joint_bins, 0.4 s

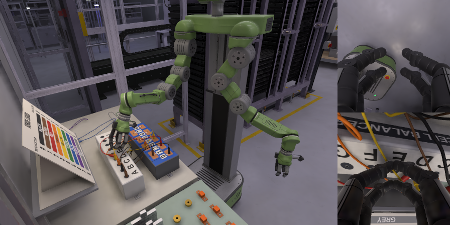R joints -12 23 32 54 25 -97 -52, 718 -83 950, 48 3 -88, -5 100 0, 0, tips 18 -5 146, 18 5 146, -18 4 146, -18 -6 146. L joints 105 -33 63 40 156 83 -101, 5 490 669, 0 1 -100, 89 46 0, 24, tips 18 20 146, 18 -20 147, -18 -20 147, -18 20 147. Torso joints 739. Base. Camera 1024 724 1586, -56 -67 -49, -75 66 -6

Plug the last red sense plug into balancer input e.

128 123 143 134 138 105 137 27 128 107 135 128 155 138 128 155 138 128 104 137 128 128 128 128 128 128 128 47 128 128 128 128 128 128 128 128 128 128 128 128 128 128 128 128
